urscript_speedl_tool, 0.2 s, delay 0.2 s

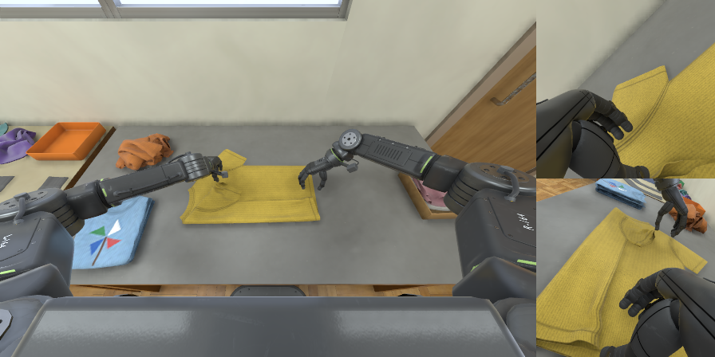R 158 545 350, -3 94 -33, -99 1 14, 44, tips 13 11 104, 18 68 105, 3 68 105, -11 68 102, -23 70 92. L -194 559 419, 0 100 5, 0 5 -100, 39, tips 12 -14 104, 18 -66 105, 3 -66 105, -10 -66 102, -23 -68 92. Base. Head 0 54. Camera 1385, 0 82 58, 100 0 0

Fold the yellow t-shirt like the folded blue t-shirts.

speedl(in_tool([-0.045, -0.006, -0.026, -0.02, -0.18, 0.04]), a=5) # right
rq_move(112) # right
set_thumb([-0.001, -0.005, 0.000]) # right
set_index([0.000, 0.000, 0.000]) # right
set_middle([0.000, 0.000, 0.000]) # right
set_ring([0.000, 0.000, 0.000]) # right
set_little([0.000, 0.000, 0.000]) # right
speedl(in_tool([-0.004, -0.043, -0.017, -0.01, 0.00, 0.06]), a=5) # left
rq_move(122) # left
set_thumb([0.000, 0.000, 0.000]) # left
set_index([0.000, 0.000, 0.000]) # left
set_middle([0.000, 0.000, 0.000]) # left
set_ring([0.000, -0.006, 0.000]) # left
set_little([0.000, 0.000, 0.000]) # left
set_base([0.000, 0.000, 0.00])
set_head([0.00, 0.00])
